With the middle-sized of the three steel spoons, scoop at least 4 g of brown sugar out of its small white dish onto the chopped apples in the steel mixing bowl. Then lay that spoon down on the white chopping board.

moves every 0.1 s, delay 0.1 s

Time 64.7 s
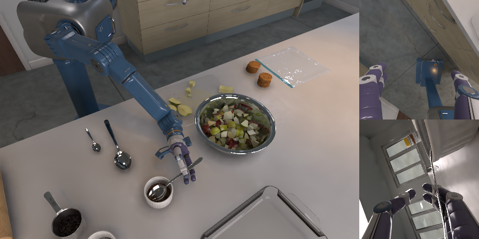C548 R514659338526494403536593504013t500485645i512515647m488515647e437619432 L516616564500600500477500403126t500575645i512426647m488426647e432561583

hold
hold
hold
hold
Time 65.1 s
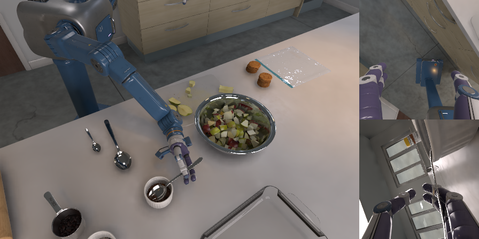C548 R514659338526494403536593504013t500485645i512515647m488515647e437619432 L516616564500600500477500403126t500575645i512426647m488426647e432561583

hold
hold
hold
hold
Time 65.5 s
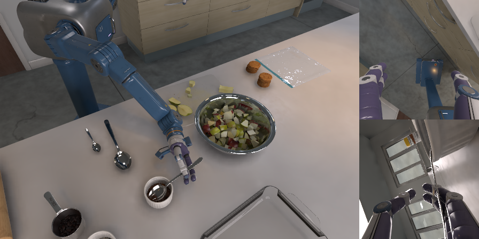C548 R514659338526494403536593504013t500485645i512515647m488515647e437619432 L516616564500600500477500403126t500575645i512426647m488426647e432561583

hold
hold
hold
hold
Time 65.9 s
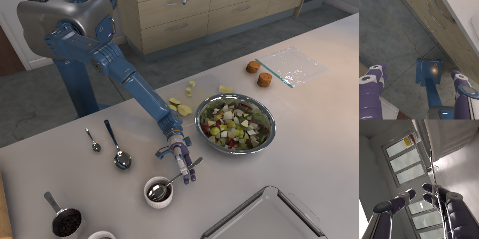C548 R514659338526494403536593504013t500485645i512515647m488515647e437619432 L516616564500600500477500403126t500575645i512426647m488426647e432561583

hold
hold
hold
hold
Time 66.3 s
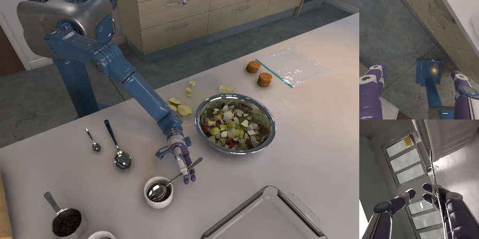C548 R514659338526494403536593504013t500485645i512515647m488515647e437619432 L516616564500600500477500403126t500575645i512426647m488426647e432561583

hold
hold
hold
hold
